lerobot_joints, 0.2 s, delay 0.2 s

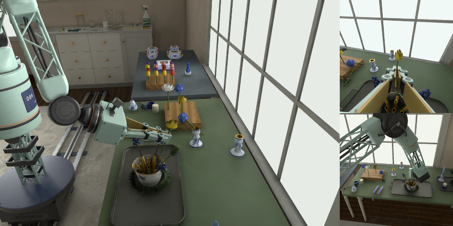R joints 50 60 94 99 54 -144, 856 -556 193, 85 23 -47, 21 -97 -10, 1. Torso joints 158. Base. Camera 849 -1296 689, 4 88 -48, 100 -6 -3
{"j1.pos": 49.7, "j2.pos": 59.8, "j3.pos": 94.1, "j4.pos": 99.3, "j5.pos": 54.2, "j6.pos": -144.2, "grip.pos": 1, "t1.pos": 157.5, "forward.pos": 0.0, "left.pos": 0.0, "turn_left.pos": 0.0}

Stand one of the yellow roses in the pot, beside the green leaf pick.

{"j1.pos": 51.7, "j2.pos": 61.3, "j3.pos": 94.0, "j4.pos": 98.9, "j5.pos": 55.6, "j6.pos": -147.1, "grip.pos": 0, "t1.pos": 157.6, "forward.pos": -0.1, "left.pos": -0.1, "turn_left.pos": 0.0}
